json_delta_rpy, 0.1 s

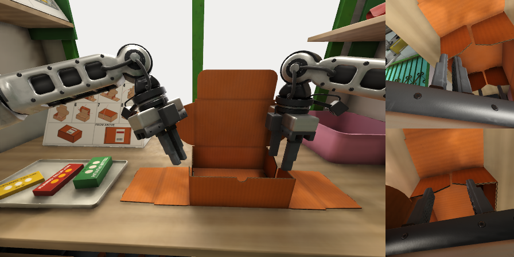R 481 -172 86, 0 0 -100, -100 -9 0, 53. L 421 73 110, -9 -40 -91, 83 -53 15, 9. Base. Head 6 21. Camera 132 10 291, 93 10 -36, 10 -99 0

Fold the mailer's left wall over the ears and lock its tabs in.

{"left": {"position": {"x": 3.2, "y": 21.3, "z": -1.6}, "rotation": {"roll": 2.0, "pitch": -1.9, "yaw": -6.2}, "grip": 0.06}}
